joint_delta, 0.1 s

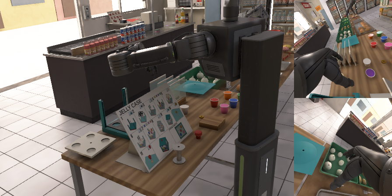R joints -66 115 38 55 135 -38 -29, 572 -581 293, -1 0 -100, 100 0 -1, 81, tips 13 -10 103, 18 89 104, 3 90 105, -11 90 102, -24 88 86. L joints 76 55 -83 111 96 -49 2, 469 100 288, -21 -20 -96, -60 80 -3, 45, tips 13 0 105, 12 -78 105, 5 -37 62, -8 -34 55, -19 -34 49. Torso joints 849. Base. Camera -721 1066 763, 74 -56 -37, -62 -78 -8

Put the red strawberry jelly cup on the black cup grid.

R498500501499501500499500t500500500 L521412470545367511638499t500500500i500500500m500500500r500500500l500500499 B500500500
